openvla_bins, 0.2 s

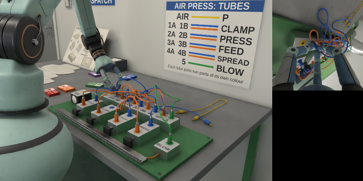R -90 -13 1019, 45 86 -22, 48 -45 -76, 12, tips 0 -21 147, 10 3 145, -10 4 145. Base. Camera 406, 0 -94 -34

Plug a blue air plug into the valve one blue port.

128 128 128 131 127 131 0 128 128 128 128 128 128 128 128 128 128 128 128
